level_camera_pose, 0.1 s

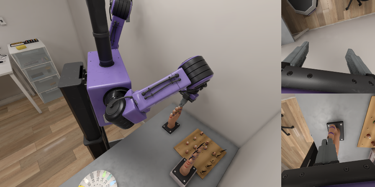R 283 628 605, -25 97 2, 65 18 -74, 2. L -104 218 1081, 0 100 0, -28 0 96, 94. Base. Camera 816, 1 66 75, 100 -1 0
R571657401475597502565518426002 L474555520500600500472500596094 B500500500

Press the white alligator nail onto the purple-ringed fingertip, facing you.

R571658401475597502565518426000
